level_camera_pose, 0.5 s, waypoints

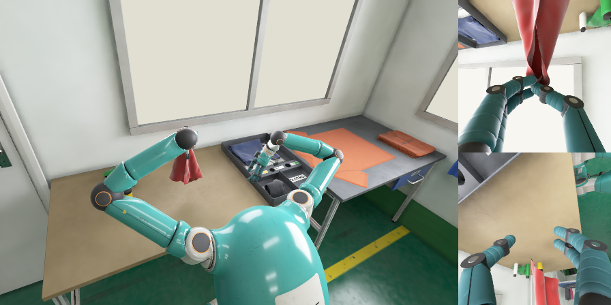R 170 752 951, -42 91 -3, 5 -1 -100, 62, tips 0 -40 145, 12 39 147, -12 39 147. L -139 523 890, -14 47 87, -99 0 -15, 0, tips 0 3 141, 12 -5 144, -12 -7 145. Base. Camera 1727, 5 55 83, 100 -8 0
R542688488458591497505499400062t500500500i500500500m500500500 L465631473486547587401500485000t500500500i500500500m500500500 B500500500

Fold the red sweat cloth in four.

R531684485431572494507498400065t500499500i500501500m500501500 Lt500487492i500513494m500514494
